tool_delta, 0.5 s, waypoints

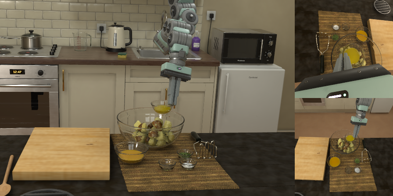R 114 450 1553, -10 88 -47, -93 -24 -26, 5. Base. Camera 620, 1 27 96, 100 -4 0

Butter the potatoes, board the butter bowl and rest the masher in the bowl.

R504508490532500515495 B500500500
